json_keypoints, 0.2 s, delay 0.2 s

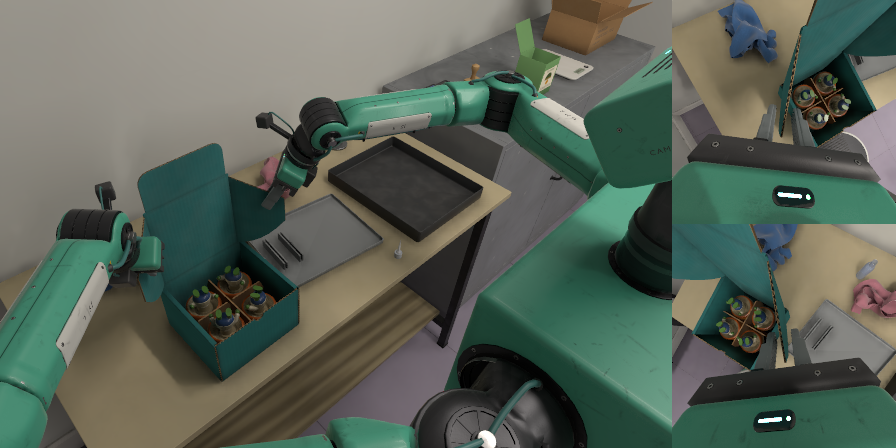R 675 17 258, 36 34 -87, 66 -75 -1, 22. L 661 301 257, 40 -31 -87, -59 -80 1, 24. Base. Camera 31 467 906, 52 -52 -68, -68 -74 4
{"right": {"points": [632.1, -22.8, 362.5, 661.3, 33.1, 258.3, 689.2, 1.8, 257.7]}, "left": {"points": [613.8, 338.1, 360.7, 648.5, 283.9, 257.1, 674.4, 318.9, 256.6]}, "base": [0.0, 0.0, 0.000]}

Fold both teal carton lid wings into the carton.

{"right": {"points": [632.9, -22.8, 362.3, 663.7, 31.1, 257.9, 688.1, 3.7, 257.4]}, "left": {"points": [614.6, 338.2, 360.0, 650.8, 286.1, 256.4, 673.5, 316.9, 255.9]}}
